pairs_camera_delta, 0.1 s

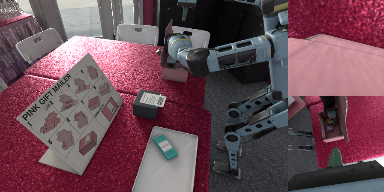R 259 -498 1199, -15 97 21, -95 -20 23, 0. L 173 -152 1157, 2 75 66, 29 -63 72, 56. Base. Camera 669, -1 -75 -66

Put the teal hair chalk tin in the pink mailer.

R: position x=+0 y=+0 z=+0 | L: position x=+4 y=-40 z=-36 rotation rx=+0.0 ry=+1.5 rz=+1.3 | base forward=+0 left=+0 turn_left=+0.0
